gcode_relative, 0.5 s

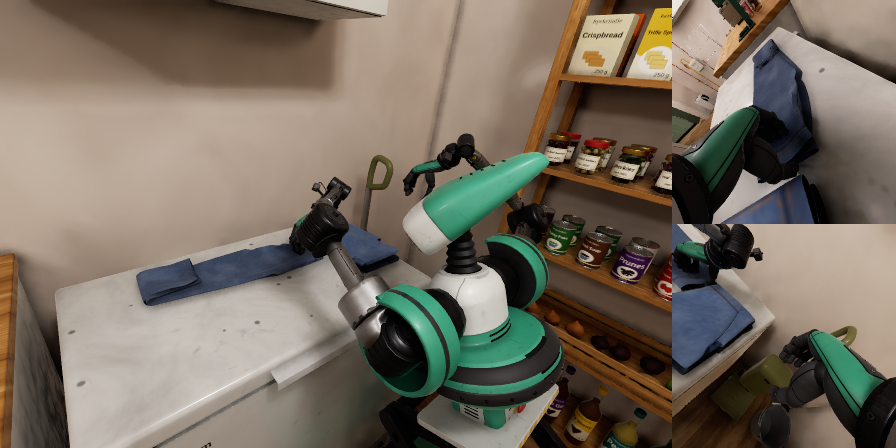R 482 -289 1042, 6 1 -100, 97 25 6, 46, tips 14 16 124, 21 77 126, 4 78 126, -12 78 122, -27 80 109. L 629 66 873, 0 5 -100, -5 -100 -5, 46, tips 15 -17 124, 21 -77 125, 4 -77 125, -13 -78 122, -27 -80 109. Base. Camera -137 620 1420, 67 -60 -44, -64 -77 8

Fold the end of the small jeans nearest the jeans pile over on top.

T1 G91 G1 X0.0 Y0.0 Z0.0 A0.0 B0.0 C0.0 S46.1
T2 G91 G1 X-0.2 Y0.0 Z-4.9 A0.0 B0.0 C0.0 S46.7
